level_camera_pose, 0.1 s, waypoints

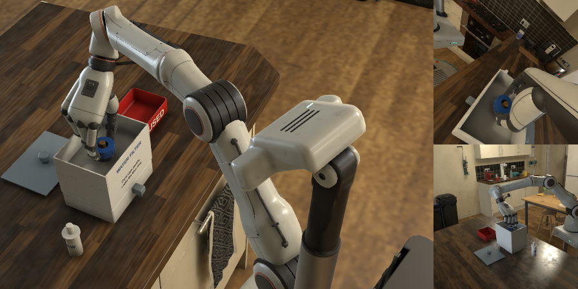R -281 1113 1096, 0 100 0, -39 0 -92, 30, tips 21 32 176, 22 102 178, 9 64 89, -15 61 80, -31 60 72. Base. Camera 1279, 0 71 70, 100 0 0
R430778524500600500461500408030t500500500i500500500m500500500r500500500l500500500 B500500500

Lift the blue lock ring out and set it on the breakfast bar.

R430764525500600500461500408016t503519496i502481496l501500500
